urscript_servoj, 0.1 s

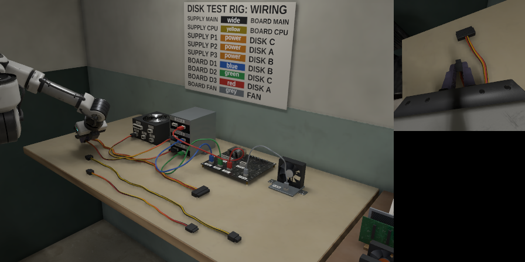R joints -79 106 116 115 -55 -87 50, 638 360 32, 5 71 -70, 100 -6 0, 16. Torso joints 651. Base. Camera 29 -907 549, 66 67 -34, 71 -70 0
servoj([-1.3727, 1.8431, 2.0166, 2.0103, -0.9675, -1.5157, 0.8733])
rq_move(217)
set_torso([0.651])
set_base([0.000, 0.000, 0.0000])

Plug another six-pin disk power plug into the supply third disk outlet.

servoj([-1.4542, 1.9029, 1.9221, 2.1112, -0.9629, -1.4756, 0.9976])
rq_move(255)
set_base([0.000, 0.000, -0.0001])
